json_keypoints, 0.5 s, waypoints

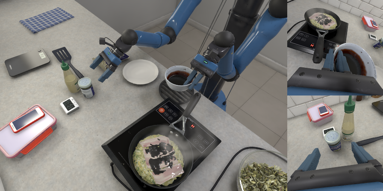R 827 -188 112, 81 -12 -58, -15 -99 0, 94. L 605 174 172, 83 4 -56, 12 -99 10, 14. Camera 1065 427 713, -41 -48 -78, -76 65 1
{"right": {"points": [729.6, -173.3, 181.5, 835.2, -131.8, 112.4, 817.8, -244.5, 112.3]}, "left": {"points": [506.2, 168.6, 238.8, 607.4, 157.1, 173.2, 603.4, 190.5, 169.8]}}

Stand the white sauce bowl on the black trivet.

{"right": {"points": [729.4, -173.3, 181.6, 835.1, -131.9, 112.5, 817.7, -244.5, 112.4]}, "left": {"points": [464.4, 147.4, 161.7, 563.4, 125.1, 96.9, 563.9, 146.0, 93.9]}}
